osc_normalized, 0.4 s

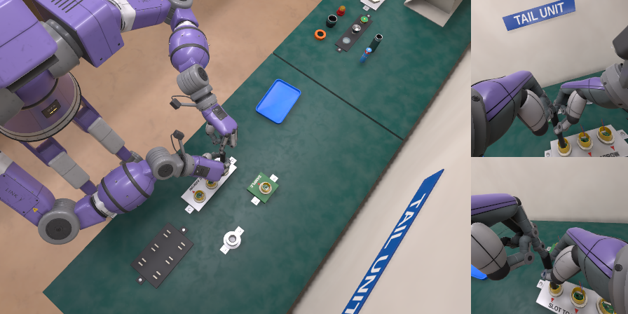R 486 231 122, -8 68 -73, 99 13 1, 6, tips 15 31 125, 16 59 125, 6 44 69, -10 41 61. L 480 234 170, 34 -34 -88, -94 -10 -32, 0, tips 21 -43 81, 18 -45 124, 6 -43 75, -10 -40 66. Base. Camera 730 -87 1128, -20 32 -93, 78 62 5

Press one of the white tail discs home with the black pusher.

[0.000, 0.000, 0.000, 0.000, 0.000, 0.000, 0.78, 0.001, -0.036, 0.001, 0.000, 0.028, 0.001, 0.000, 0.000, 0.000, 0.000, 0.000, 0.000, -0.005, 0.003, 0.000, -0.001, 0.006, -0.008, 1.00, 0.000, 0.000, 0.000, -0.006, -0.010, 0.006, 0.000, 0.000, 0.000, 0.000, 0.000, 0.000, 0.000, 0.000, 0.000]
